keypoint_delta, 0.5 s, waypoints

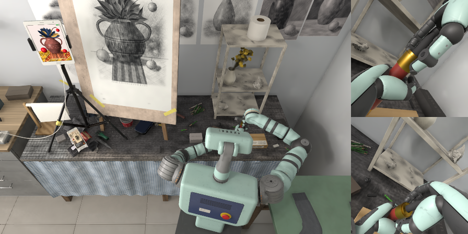R 434 1183 999, -6 100 1, 28 1 96, 35, tips 12 16 104, 20 63 105, 5 63 105. L 482 1240 996, 100 9 0, 0 -4 -100, 0, tips 29 -55 86, 17 -34 55, 5 -34 54. Base. Camera 1382, 0 75 66, 100 0 0

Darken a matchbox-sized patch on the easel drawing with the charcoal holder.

R503457499502499504499499496t500500500i500500500m500500500 L500500500500500500500500500t500499499i501492493m500492495 B500500500
